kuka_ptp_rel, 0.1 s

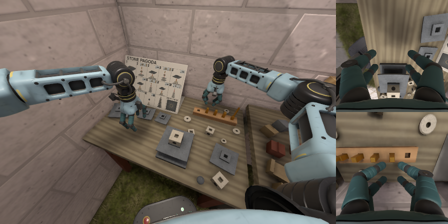R joints 94 54 -99 71 94 -85 -38, 557 -379 806, 0 0 -100, 57 82 0, 23, tips 19 -20 131, 19 19 131, -19 20 131, -19 -20 131. L joints 110 22 -108 93 -71 80 31, 468 47 857, -1 0 -100, 82 -57 -1, 65, tips 19 40 131, 19 -40 131, -19 -40 131, -19 40 131. Torso joints 553. Base. Camera 131 -20 1252, 66 -16 -73, -23 -97 0

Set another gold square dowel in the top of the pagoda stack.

R: PTP_REL {A1 -0.90, A2 -0.16, A3 -0.11, A4 -0.22, A5 -0.20, A6 0.94, A7 -0.05}
R: GRIP(22.9)
L: GRIP(64.2)
